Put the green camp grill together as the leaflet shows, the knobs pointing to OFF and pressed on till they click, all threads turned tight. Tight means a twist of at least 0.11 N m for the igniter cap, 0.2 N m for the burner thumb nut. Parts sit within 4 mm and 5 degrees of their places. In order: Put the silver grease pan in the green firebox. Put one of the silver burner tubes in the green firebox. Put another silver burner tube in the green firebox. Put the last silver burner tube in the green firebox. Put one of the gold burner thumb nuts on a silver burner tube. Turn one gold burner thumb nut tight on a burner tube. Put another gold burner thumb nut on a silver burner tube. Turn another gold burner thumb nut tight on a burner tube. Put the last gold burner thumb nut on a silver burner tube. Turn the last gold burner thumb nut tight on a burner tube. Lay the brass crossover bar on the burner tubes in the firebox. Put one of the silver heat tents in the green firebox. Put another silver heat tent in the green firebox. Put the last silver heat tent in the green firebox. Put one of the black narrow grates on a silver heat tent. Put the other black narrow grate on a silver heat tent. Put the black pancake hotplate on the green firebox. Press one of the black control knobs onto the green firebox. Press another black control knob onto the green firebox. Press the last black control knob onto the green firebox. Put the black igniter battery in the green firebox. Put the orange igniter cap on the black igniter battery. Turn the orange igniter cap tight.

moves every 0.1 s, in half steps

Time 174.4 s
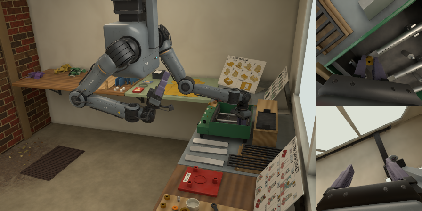C522 R506596565542411486517493598094e398627596 L623717663500600500470500595022e538644672

L496500500500614500500
L496500500500614500500
L496500500500614500500
L496500500500614500500
L496500500502616501500
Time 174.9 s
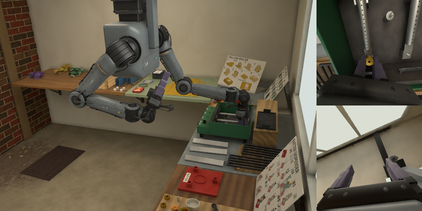C522 R506596565542411486517493598094e398627596 L623717662500600499570500572022e535646679

L497500501502612501500
L500500500500486500500
L502500496498440499490
hold
hold
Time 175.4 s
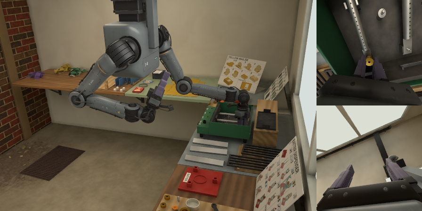C522 R506596565543411486517493598094e398627596 L623717663500600500573500569022e535646680

hold
L500500500500540500500
L501500498500580500500
L500500500500586500500
L498500499500574500500
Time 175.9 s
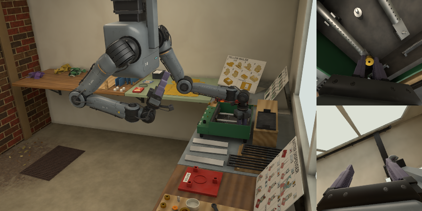C522 R506596565543411486517493598094e398627596 L623717662500600500597500525024e536646682

L500500500500560500500
L500500500498544499510
L500500500498522499508
hold
L500500500500502500500
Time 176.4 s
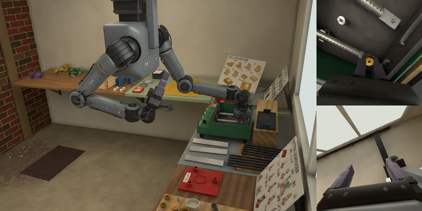C522 R506596565543411486517493598094e398627596 L623717662500600499600500497026e537646683

hold
hold
hold
hold
L500490500500474500500
L500480500500446500500
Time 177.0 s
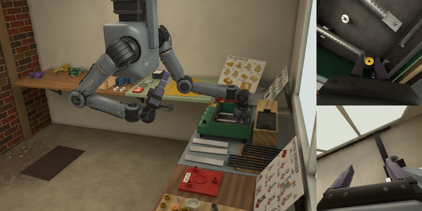C522 R506596565543411486517493598094e398627596 L623716663500600499600500505031e537646683

L501470498500422500500
L500464500500404500500
L500460500500396500500
L499456502502396501514
L499446506502416501500
